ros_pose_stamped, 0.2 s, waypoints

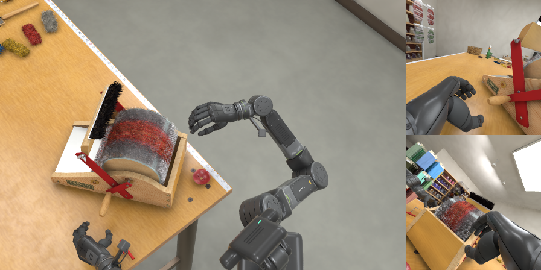R 243 -508 148, 73 30 -62, 57 24 79, 30, tips 15 24 124, 21 69 126, 4 69 125, -12 70 122, -28 72 109. L 514 -170 75, 2 -80 -60, -97 13 -20, 50, tips 15 -15 124, 21 -80 125, 4 -80 125, -12 -80 122, -27 -82 109. Camera 245 399 1541, -1 -54 -84, -100 -7 6
right_pose: {position: {x: 0.2432, y: -0.5080, z: 0.1481}, orientation: {x: 0.500, y: 0.748, z: 0.364, w: 0.243}}
right_gripper: {position: 0.0301}
right_thumb: {thumb_x: 0.0151, thumb_y: 0.0239, thumb_z: 0.1241}
right_index: {index_x: 0.0209, index_y: 0.0691, index_z: 0.1257}
right_middle: {middle_x: 0.0041, middle_y: 0.0689, middle_z: 0.1254}
right_ring: {ring_x: -0.0124, ring_y: 0.0699, ring_z: 0.1217}
right_little: {little_x: -0.0275, little_y: 0.0719, little_z: 0.1091}
left_pose: {position: {x: 0.5137, y: -0.1699, z: 0.0753}, orientation: {x: 0.555, y: -0.702, z: 0.355, w: 0.270}}
left_gripper: {position: 0.0499}
left_thumb: {thumb_x: 0.0151, thumb_y: -0.0147, thumb_z: 0.1243}
left_index: {index_x: 0.0209, index_y: -0.0797, index_z: 0.1255}
left_middle: {middle_x: 0.0041, middle_y: -0.0795, middle_z: 0.1251}
left_ring: {ring_x: -0.0124, ring_y: -0.0800, ring_z: 0.1216}
left_little: {little_x: -0.0273, little_y: -0.0820, little_z: 0.1090}

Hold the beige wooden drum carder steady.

right_pose: {position: {x: 0.2448, y: -0.5074, z: 0.1462}, orientation: {x: 0.500, y: 0.748, z: 0.364, w: 0.242}}
right_gripper: {position: 0.0300}
right_thumb: {thumb_x: 0.0151, thumb_y: 0.0237, thumb_z: 0.1245}
right_index: {index_x: 0.0209, index_y: 0.0683, index_z: 0.1252}
right_ring: {ring_x: -0.0125, ring_y: 0.0698, ring_z: 0.1218}
right_little: {little_x: -0.0275, little_y: 0.0718, little_z: 0.1091}
left_pose: {position: {x: 0.5134, y: -0.1710, z: 0.0750}, orientation: {x: 0.555, y: -0.702, z: 0.355, w: 0.269}}
left_thumb: {thumb_x: 0.0148, thumb_y: -0.0140, thumb_z: 0.1244}
left_index: {index_x: 0.0209, index_y: -0.0803, index_z: 0.1256}
left_middle: {middle_x: 0.0041, middle_y: -0.0800, middle_z: 0.1249}
left_ring: {ring_x: -0.0124, ring_y: -0.0799, ring_z: 0.1216}
